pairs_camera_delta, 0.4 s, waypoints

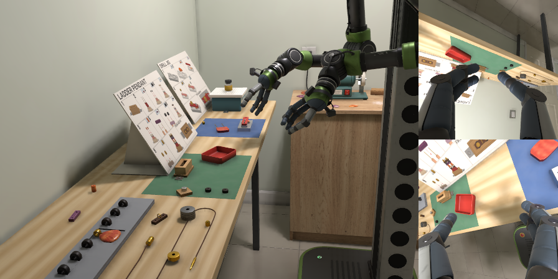R 149 -118 1604, -54 83 12, 40 13 91, 112, tips 0 -65 146, 12 64 147, -12 63 147. L 246 -40 1345, -67 71 21, 13 40 -91, 32, tips 0 25 145, 12 -24 147, -12 -24 146. Base. Camera 542, -5 -95 -32

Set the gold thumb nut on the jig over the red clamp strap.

R: position x=+1 y=+14 z=-30 rotation rx=-2.6 ry=-1.7 rz=-0.9 grip=+1 thumb thumb_x=+0 thumb_y=+0 thumb_z=+0 index index_x=+0 index_y=+0 index_z=+0 middle middle_x=+0 middle_y=+1 middle_z=+0 | L: position x=+0 y=+0 z=+0 rotation rx=+0.1 ry=+0.0 rz=+0.0 grip=+1 thumb thumb_x=+0 thumb_y=+0 thumb_z=+0 index index_x=+0 index_y=+0 index_z=+0 middle middle_x=+0 middle_y=+0 middle_z=+0 | base forward=+0 left=+0 turn_left=+0.0
